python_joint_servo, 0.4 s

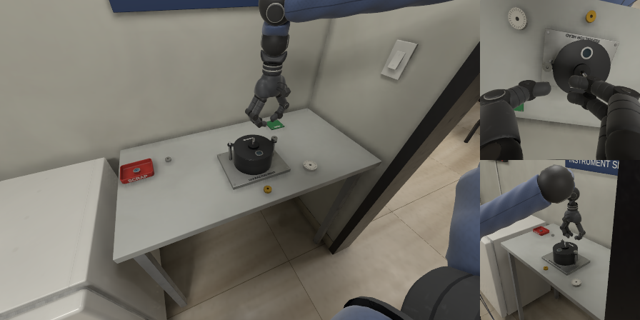R joints 128 41 -120 110 -78 24 49, 718 -268 184, 0 -1 -100, -26 97 -1, 27, tips 0 -26 158, 15 23 159, -15 24 160. Torso joints 588. Base. Head -13 43. Camera 134 -26 569, 72 -17 -68, -23 -97 0
arm.servo_j([2.227, 0.723, -2.101, 1.917, -1.355, 0.420, 0.850])
arm.gripper.move(0.027)
arm.move_thumb(0.000, -0.026, 0.158)
arm.move_index(0.015, 0.023, 0.159)
arm.move_middle(-0.015, 0.024, 0.160)
torso.move(0.588)
base.move(0.000, 0.000, 0.000)
head.move(-0.235, 0.742)

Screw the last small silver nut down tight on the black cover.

arm.servo_j([2.177, 0.572, -2.075, 1.875, -1.287, 0.428, 0.564])
arm.gripper.move(0.030)
arm.move_thumb(0.000, -0.027, 0.158)
arm.move_index(0.015, 0.026, 0.160)
arm.move_middle(-0.015, 0.025, 0.160)
torso.move(0.589)
base.move(0.000, 0.000, -0.001)
